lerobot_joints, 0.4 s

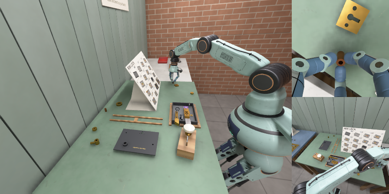R joints 51 61 49 7 66 -68, 413 -529 30, 1 1 -100, 97 25 1, 14, tips 0 -15 147, 13 8 147, -13 8 147. Torso joints 274. Base. Camera 411 672 524, 20 -85 -49, -98 -20 -6
{"j1.pos": 50.9, "j2.pos": 60.6, "j3.pos": 48.6, "j4.pos": 7.3, "j5.pos": 65.9, "j6.pos": -67.8, "grip.pos": 10, "thumb_x.pos": 0.0, "thumb_y.pos": -14.8, "thumb_z.pos": 146.8, "index_x.pos": 12.9, "index_y.pos": 7.8, "index_z.pos": 147.2, "middle_x.pos": -13.0, "middle_y.pos": 7.5, "middle_z.pos": 147.0, "t1.pos": 274.2, "forward.pos": 0.0, "left.pos": 0.0, "turn_left.pos": 0.0}

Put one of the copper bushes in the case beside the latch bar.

{"j1.pos": 50.9, "j2.pos": 60.8, "j3.pos": 48.6, "j4.pos": 7.4, "j5.pos": 65.7, "j6.pos": -67.9, "grip.pos": 0, "thumb_x.pos": 0.0, "thumb_y.pos": -8.9, "thumb_z.pos": 144.4, "index_x.pos": 5.7, "index_y.pos": 3.0, "index_z.pos": 144.0, "middle_x.pos": -6.4, "middle_y.pos": 3.6, "middle_z.pos": 143.7, "t1.pos": 274.2, "forward.pos": 0.0, "left.pos": 0.2, "turn_left.pos": 0.0}
